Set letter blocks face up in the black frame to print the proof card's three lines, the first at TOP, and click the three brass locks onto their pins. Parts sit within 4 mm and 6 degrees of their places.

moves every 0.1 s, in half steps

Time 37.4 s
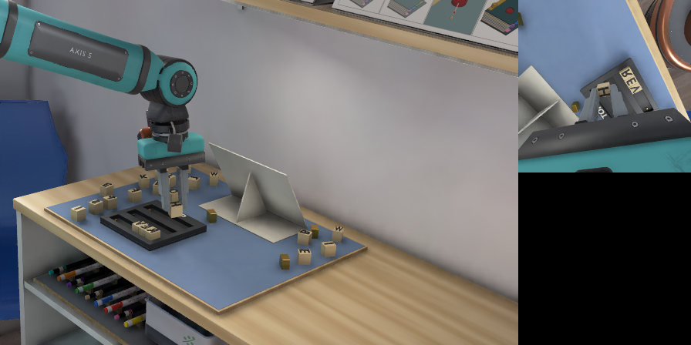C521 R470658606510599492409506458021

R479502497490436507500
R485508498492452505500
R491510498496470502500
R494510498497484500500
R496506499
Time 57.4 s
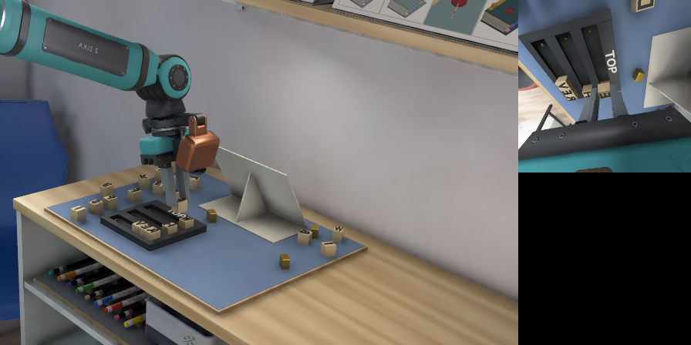C521 R471660616518597482570500571021

R500520500
R499526501
R499528499
R499524499
R500518497
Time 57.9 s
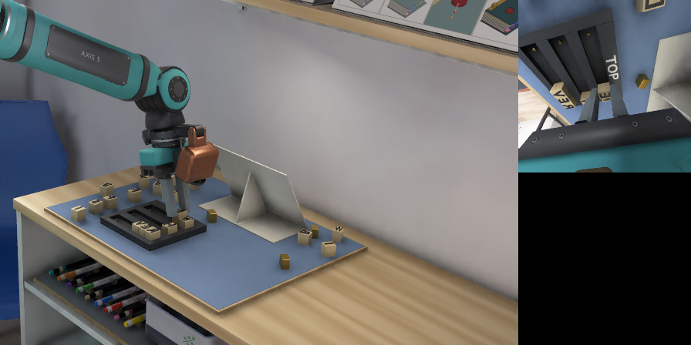C521 R471666616519596481570500571021

R500514497
R501510496
hold
hold
hold
R499498499500500500510
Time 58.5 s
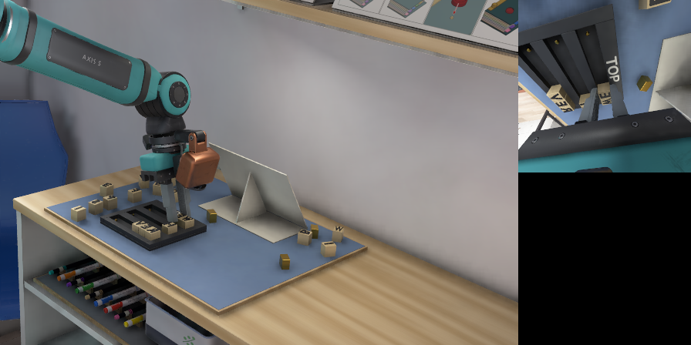C521 R471668616519596482570500571021

R499498499500500500508
hold
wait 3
R499490499
R499482499
R499472499
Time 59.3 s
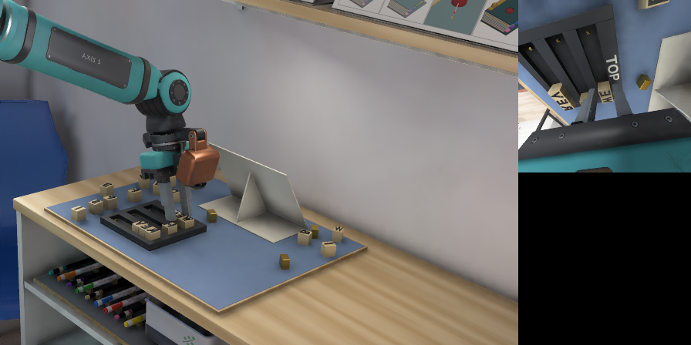C521 R471666615519596481570500571029

R501468499
R517464492503504500500
R537464480507508501500
R572470462511518503500
R604476447516524504500
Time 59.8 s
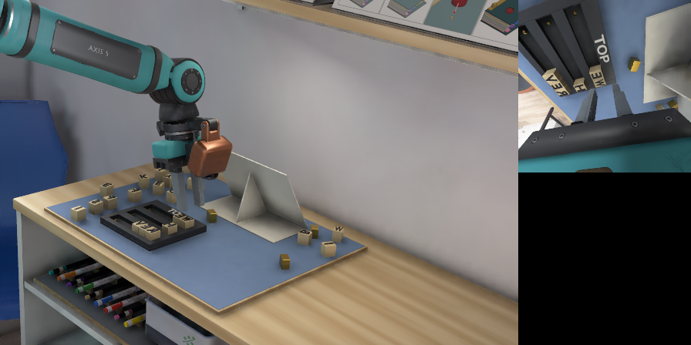C521 R479659612517597485575498567029

R626480436519530506500
R636482432519532506500
R643486433518532506500
R648492442516530509500
R651504462513526510500
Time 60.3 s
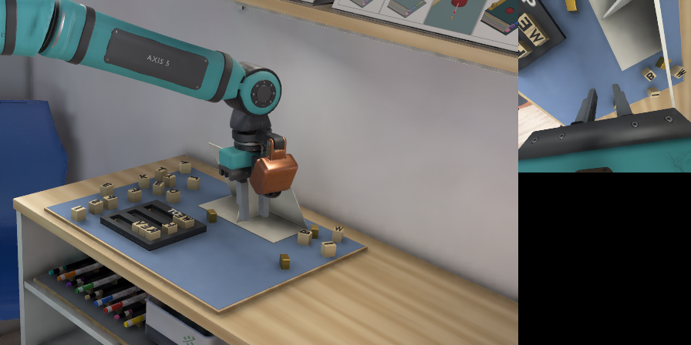C521 R509657599508600495588495547029

R652512482510522510500
R640516498506518510500
R625514506505514509500
R595514507504510506500
R567516506503506503500
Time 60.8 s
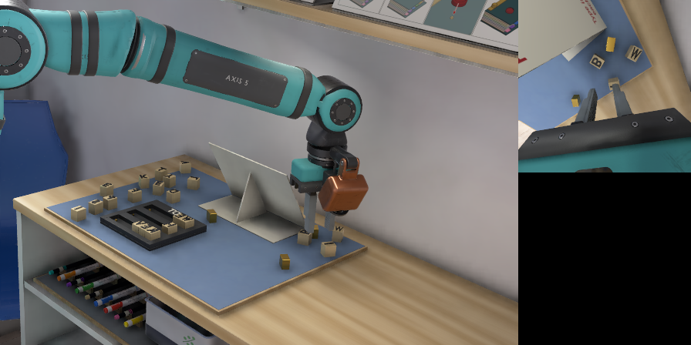C521 R537661598500600499593500537029

R536514501
R517512500
hold
hold
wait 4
R496496500
